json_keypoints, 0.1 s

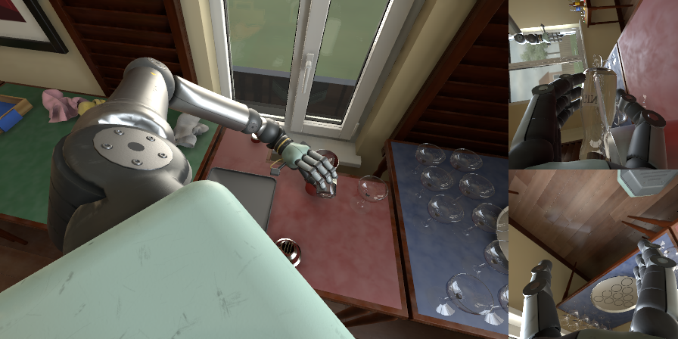R 424 -541 1083, 0 0 -100, 0 100 0, 126, tips 0 -75 145, 23 74 147, 0 74 147, -23 74 147. L 484 228 927, 8 -99 -15, 16 16 -97, 48, tips 0 41 145, 23 -20 147, 0 -24 147, -23 -21 147. Base. Head 52 53. Camera 101 58 1485, 37 47 -80, 79 -62 0
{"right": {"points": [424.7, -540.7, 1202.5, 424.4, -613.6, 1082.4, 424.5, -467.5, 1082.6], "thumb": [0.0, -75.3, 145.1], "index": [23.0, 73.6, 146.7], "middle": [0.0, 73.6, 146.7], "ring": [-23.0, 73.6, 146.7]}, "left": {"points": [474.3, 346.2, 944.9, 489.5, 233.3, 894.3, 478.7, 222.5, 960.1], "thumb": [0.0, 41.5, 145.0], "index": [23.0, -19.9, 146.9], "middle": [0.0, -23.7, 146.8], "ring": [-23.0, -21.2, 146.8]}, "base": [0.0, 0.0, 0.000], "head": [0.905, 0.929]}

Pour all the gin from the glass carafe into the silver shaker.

{"right": {"points": [423.7, -540.7, 1202.7, 423.5, -613.7, 1082.6, 423.6, -467.6, 1082.8]}, "left": {"points": [477.6, 349.2, 942.2, 488.3, 231.9, 907.3, 484.2, 227.8, 959.6], "thumb": [0.0, 24.2, 142.5], "index": [23.0, -11.6, 144.5], "middle": [0.0, -14.8, 144.5], "ring": [-23.0, -13.5, 144.6]}}
